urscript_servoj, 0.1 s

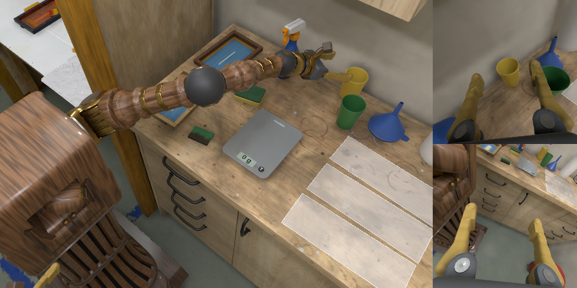R joints 146 59 38 133 -5 -36 91, 312 -91 142, -10 88 -47, 98 17 11, 100. L joints 126 22 -67 79 141 -25 77, 431 830 166, 49 80 -35, 85 -52 1, 88. Torso joints 332. Camera 678 -48 979, -36 43 -83, 77 64 0
servoj([2.5418, 1.0301, 0.6549, 2.3265, -0.0906, -0.6214, 1.5797]) # right
rq_move(0) # right
servoj([2.1908, 0.3907, -1.1721, 1.3787, 2.4555, -0.4361, 1.3479]) # left
rq_move(31) # left
set_torso([0.332])

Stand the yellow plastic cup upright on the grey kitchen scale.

servoj([2.5416, 1.0306, 0.6546, 2.3261, -0.0909, -0.6235, 1.5792]) # right
servoj([2.1304, 0.4272, -1.1458, 1.2692, 2.4861, -0.3324, 1.3776]) # left
